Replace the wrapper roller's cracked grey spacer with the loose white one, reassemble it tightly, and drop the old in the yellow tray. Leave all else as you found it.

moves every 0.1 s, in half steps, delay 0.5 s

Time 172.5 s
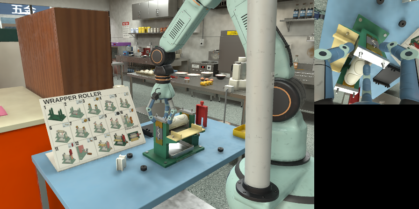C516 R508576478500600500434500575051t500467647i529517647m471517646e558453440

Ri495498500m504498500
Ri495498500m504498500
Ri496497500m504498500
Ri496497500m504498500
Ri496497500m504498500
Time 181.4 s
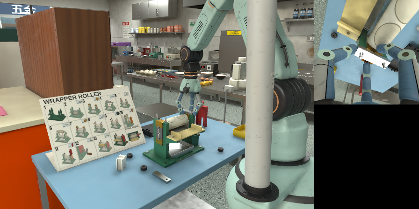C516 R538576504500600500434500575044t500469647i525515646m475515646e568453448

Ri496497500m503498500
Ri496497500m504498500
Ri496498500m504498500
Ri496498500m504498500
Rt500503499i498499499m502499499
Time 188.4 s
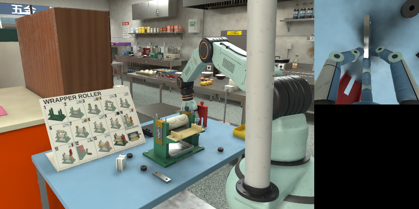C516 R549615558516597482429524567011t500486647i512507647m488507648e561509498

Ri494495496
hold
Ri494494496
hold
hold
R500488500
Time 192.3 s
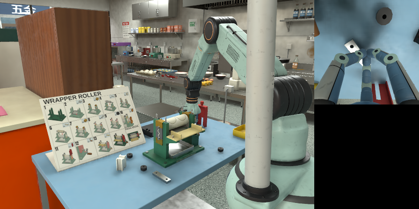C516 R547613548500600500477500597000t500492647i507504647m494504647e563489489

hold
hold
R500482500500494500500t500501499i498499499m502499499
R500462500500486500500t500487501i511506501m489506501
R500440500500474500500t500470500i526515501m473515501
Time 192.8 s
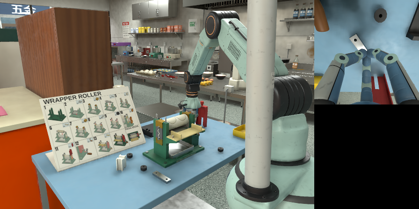C516 R546607548500600500477500597000t500492647i507504647m494504646e564485487

R499428498498466500500t500465499i531518500m468518500
R495420495498458500500
R488422491498454500500m487508499
R479424483498452500500
R475430475496450499500t500499500m499501500
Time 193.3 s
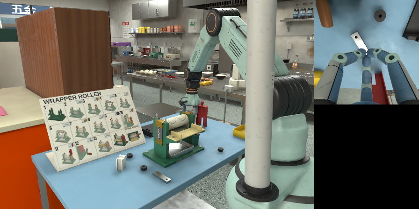C516 R546600548500600500466500594020t500480648i515508647m485508647e565481484

R469436468496446499500
R463440458498444500500
R463448448498444500500
R467456441496444499500
R473464434496446501500
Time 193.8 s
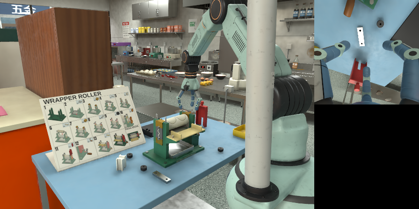C516 R542579544501600499429501571074t500455646i539522647m461522647e565471475

R482472430496448501500
R492478424496448501500
R500484422496450501500
R510494426498454501500
R514508433498462500500
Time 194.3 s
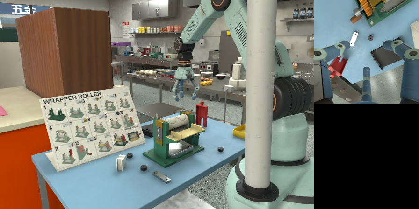C516 R533565527502600498402502521074t500455646i539522647m461522647e564461462

R515524448496468499500
R513536464496474501500
R509538480498480501500
R504532491500486500500
R501518496
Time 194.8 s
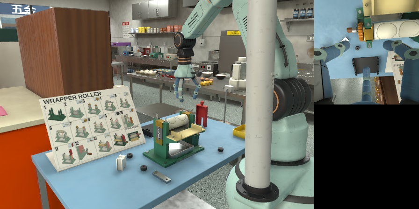C516 R534563509502600497402502481074t500455646i539522647m461522647e568453448

R500506500
hold
hold
R502512500498500500500
R502524500
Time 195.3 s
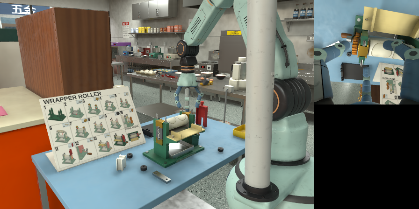C516 R536571504503600496406501465074t500455646i539522647m461522647e567453448

R502528500
R500526500
R500520500
R500516500
hold
R500504500m499499500
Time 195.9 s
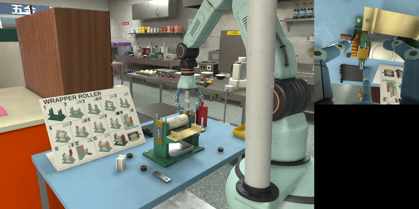C516 R536574504503600495406501465074t500455646i539522647m461522647e566455451

Rt500505500i496498500m504496500
R500500500
Rt500505500i496498500
Rt500505500i496498500m504497500
Rt500504500i496498500m504496500
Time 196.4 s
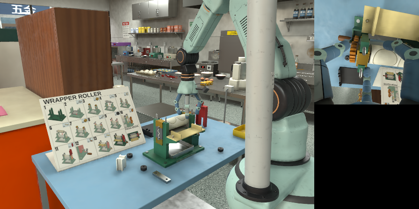C516 R536579504503600495406501465074t500455646i539522647m462523647e565456452

Rt500504500i496498500m504496500
Rt500505500i496497500m504496500
Ri496497500m500499499
Rt500504500i496497500
Rt500504500i495498500
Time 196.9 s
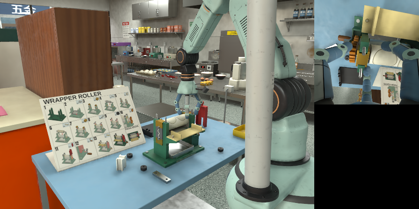C516 R536579504503600495406501465063t500462646i534520647m466521647e565456452

Rt500504500i495498500
Rt500504500i495498500m499499500
Rt500504500i496497500
Rt500505500i496497500
Rt500499500i496497500
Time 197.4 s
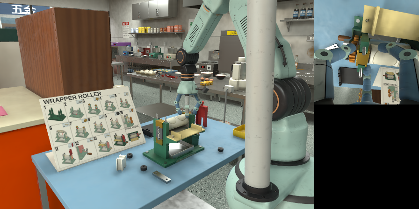C516 R536579504503600495406501465053t500468646i529516647m467521647e565456452

Rt500499500i495498500
Ri495498500
Ri495498500
Ri496497500
Ri496497500
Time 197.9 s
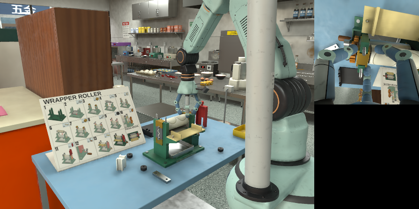C516 R536579504503600495406501465046t500472647i522512647m466522647e565456452

Ri495497500
Rt500503499i497498498m502497499
Rt500506498i493497496m507494498
Rt500507498i493497495m508494498
Rt500507498i492496496m508494498
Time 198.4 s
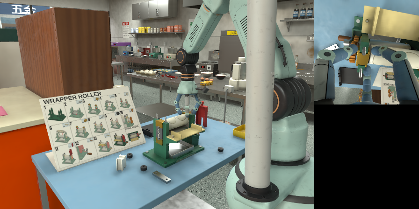C516 R536579504503600495406501465043t500471647i516509647m466521647e565456452

Ri493496497
hold
hold
hold
R500492500
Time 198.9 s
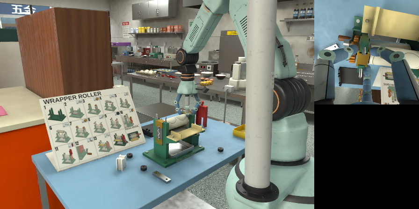C516 R536579504503600495406501465038t500473646i513508646m468520646e565456452

R500482500
R502474500
R502472500t500506498i498496498m505495499
R500474500t500505498i499496499
R500476500t500506498
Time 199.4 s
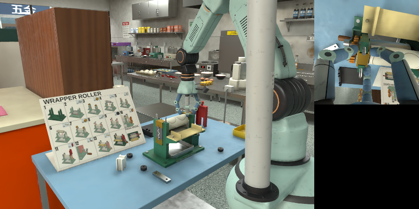C516 R536578504503600495406501465038t500473646i513508646m468520646e565456452

R500484498i496495498m506496499
Rt500506498i494494497
Rt500507498m504497499
R500500500i495493497m503498499
hold
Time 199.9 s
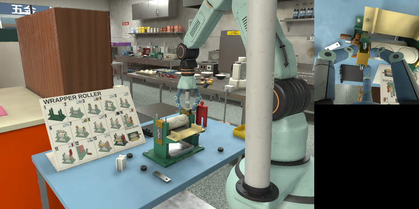C516 R536572504503600495406501465037t500473646i513508646m469519646e567454449

R500500502500498500500
R497502503
R497502505498498501500
R497502505
R497504505
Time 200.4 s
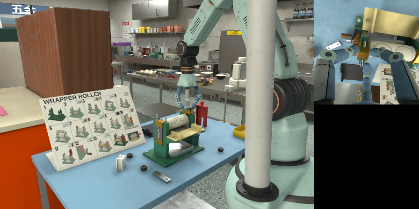C516 R536571504503600495406501465030t500474646i512509646m476514644e567453448

R497504503t500508498i496491497
R498502501
hold
hold
R500502500t500505498i497494498
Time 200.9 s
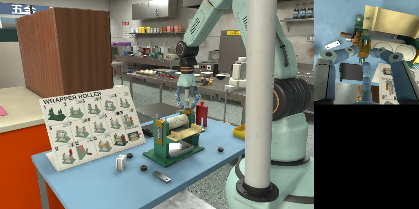C516 R535571505502600494407500464029t500474646i511509646m476514644e566454450

Rt500502499i499498499
Rt500499500i501500500m499501500
Rt500497500i503501500m497502500
R500502500t500495500i505502500m495503500
Rt500483500i525512500m485508502
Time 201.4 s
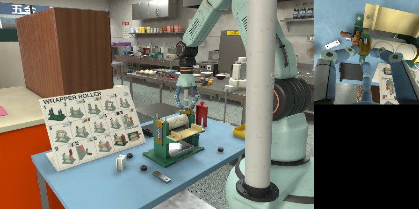C516 R535571505502600494407500464029t500475647i511509646m476514644e566454450

Rt500487500m488507502
Ri517508500m494504502
Rt500499500m500500501
hold
Rm501499500
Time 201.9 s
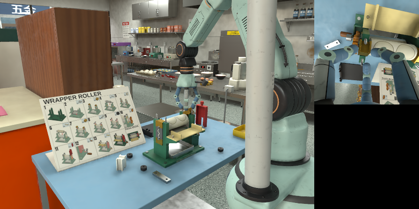C516 R535572505502600494407500464044t500467647i518513647m470517645e566455450

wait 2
R500484500t500503499i497498499m503498499
R498470500498498500500t500506499i492495498m508496498
R495472503489488493500t500502500i497498500m503499500
R490482506481476485500t500499501i501500501m499501501
R486492509475472484500
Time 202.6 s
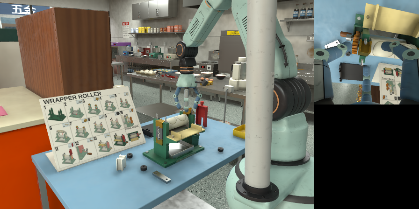C516 R535572505502600494407500464066t500459647i535521647m465520647e566454450

R484498506473472483500t500499500
R486504507473474485500
R488510505474476488500
R493508502485486492500
R498504501495494497500
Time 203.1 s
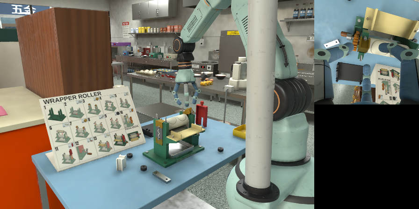C516 R533566506512598483413502450060t500461647i533519647m467519647e563457454

hold
R500500500
R500500500
R503510497
R506518491
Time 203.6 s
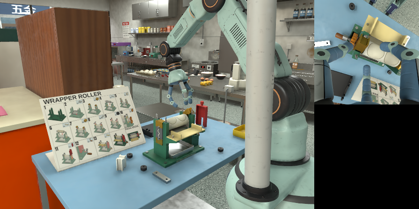C516 R531567507525592470423500436061t500461646i533519647m467520647e556465463

R507524489500502502500
R506524491
R506524493
R506520493
R503512497
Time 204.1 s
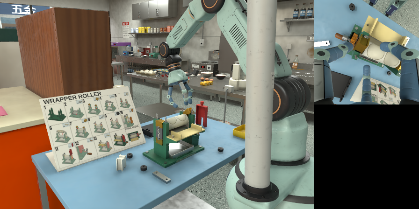C516 R532569506525592470423500436061t500461646i533519647m467520647e556465463

hold
R500500500
Rt500505500i495497500m505497500
hold
Rt500505500i495497500
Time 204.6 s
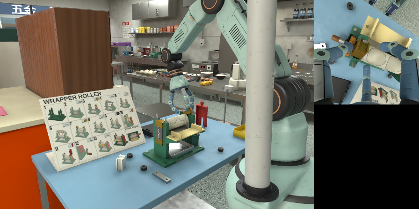C516 R533574504524592469423499437061t500461646i533519647m467520647e556466464

Rt500505500i495497500m505497500
Rt500499500i495497500m505497500
Rt500499500i495497500m505497500
Ri495497500m505497500
Ri495497500m505497500
Ri495497500m505497500
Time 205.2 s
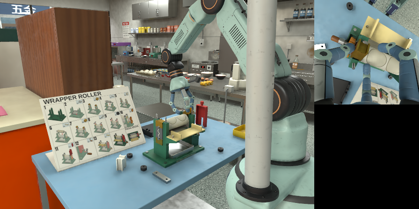C516 R533574504524592469423499437050t500466647i528516647m472517647e556466464

Ri495497500m505497500
Ri495497500m505497500
Ri495497500m505497500
Ri495497500m505497500
Ri495497500m505497500
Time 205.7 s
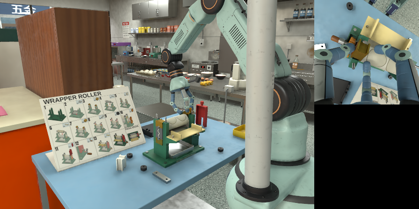C516 R533574504524592469423499437039t500465647i520512647m479512647e556466464

Ri495497500m505497500
Ri495497500m505497500
Ri494497499m505497499
Ri494497499m505497499
Ri497498499m505497499
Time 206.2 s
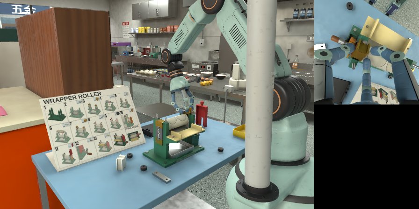C516 R533574504524592469423499437028t500465647i513508647m486508647e556466464

Ri500499500m504497500
Rt500503499i496497498m503498498
Rt500510497i488493493m510494493
Rt500516495i481489487m516490487
Rt500517494i480488485m519489486
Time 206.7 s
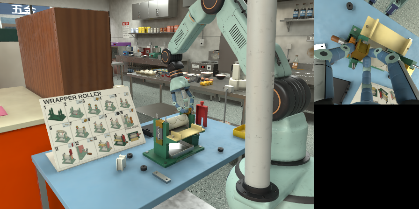C516 R533574504524592469423499437019t500465647i507505647m492505647e556466464

hold
Rt500517495
hold
hold
R500488502
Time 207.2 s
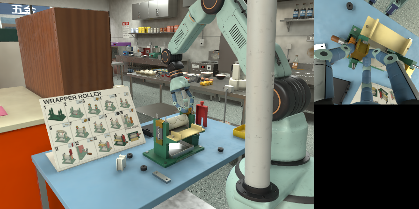C516 R533574504524592469423499437015t500467646i505503646m494503646e556466464

R497476503
R497470503t500516494
R497468503
R498468501
R500468500
